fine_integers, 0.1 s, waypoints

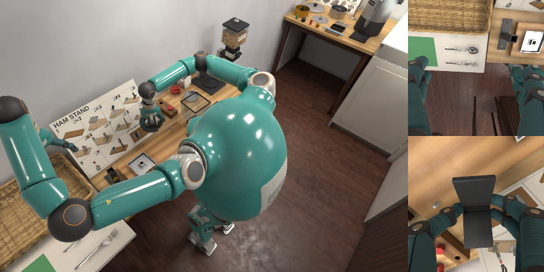R 408 57 117, 0 0 -100, 53 85 1, 34, tips 0 -26 145, 12 26 146, -12 26 146. L 333 494 380, 0 -1 -100, 0 -100 1, 126, tips 0 75 145, 12 -74 147, -12 -74 147. Base. Camera -272 512 1059, 38 -49 -79, -75 -66 4
40787,5721,11717,8650,30170,76,3417,0,-2553,14494,1152,2561,14644,-1151,2587,14641,33259,49402,38020,31327,-2,44,12610,0,7513,14545,1152,-7407,14654,-1151,-7407,14654,0,0,0

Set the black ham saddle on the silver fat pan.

39938,9103,12517,6486,30709,118,1984,0,-406,13711,1151,875,14154,-1152,902,14152,33226,49390,37993,31365,-1,267,12610,0,7513,14545,1152,-7408,14654,-1151,-7407,14654,17,22,1
